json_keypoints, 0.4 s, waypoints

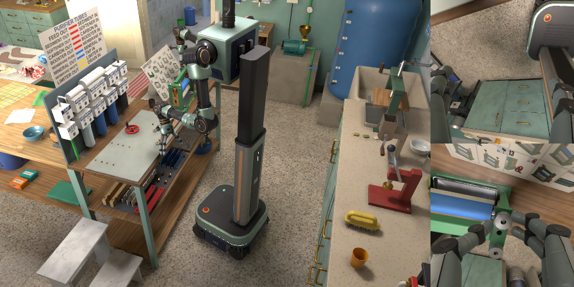R 647 -316 240, 1 0 -100, 57 -82 0, 23, tips 0 -21 145, 12 20 147, -12 20 147. L 224 312 77, -36 17 -92, -5 -99 -16, 126, tips 0 75 145, 12 -74 147, -12 -74 147. Base. Camera -841 1397 1293, 45 -64 -62, -82 -57 -1
{"right": {"points": [646.2, -316.4, 360.1, 634.6, -298.2, 240.1, 659.3, -333.7, 240.1], "thumb": [0.0, -20.6, 145.4], "index": [11.5, 19.8, 146.9], "middle": [-11.5, 19.8, 146.5]}, "left": {"points": [267.1, 292.2, 186.6, 219.7, 240.1, 65.0, 227.4, 384.2, 88.1], "thumb": [0.0, 75.1, 145.5], "index": [11.5, -74.1, 146.5], "middle": [-11.5, -74.1, 146.5]}, "base": [0.0, 0.0, 0.000]}

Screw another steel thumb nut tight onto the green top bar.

{"right": {"points": [645.7, -318.0, 359.6, 624.3, -317.3, 239.6, 667.6, -318.9, 239.7], "thumb": [0.0, -20.7, 145.3], "index": [11.5, 19.9, 146.9], "middle": [-11.5, 19.9, 146.2]}, "left": {"points": [267.3, 292.1, 186.5, 219.9, 240.1, 64.9, 227.6, 384.2, 88.1]}, "base": [0.0, 0.1, 0.000]}
